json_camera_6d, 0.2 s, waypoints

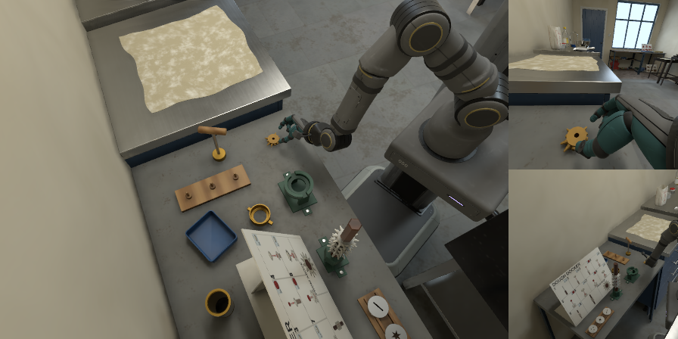R 85 -112 1011, -63 36 69, 1 -88 47, 24, tips 13 14 105, 13 65 105, 5 36 62. Camera 888, -5 -47 -88
{"arm": {"position": [0.085, -0.112, 1.011], "rotation": [-0.780, -0.299, -0.549, 0.011, -0.885, 0.466], "gripper": 0.024, "thumb": [0.013, 0.014, 0.105], "index": [0.013, 0.065, 0.105], "middle": [0.005, 0.036, 0.062]}}

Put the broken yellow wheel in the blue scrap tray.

{"arm": {"position": [0.066, -0.105, 1.026], "rotation": [-0.780, -0.312, -0.543, 0.031, -0.885, 0.464], "gripper": 0.024, "thumb": [0.013, 0.014, 0.105], "index": [0.013, 0.065, 0.105], "middle": [0.005, 0.036, 0.062]}}
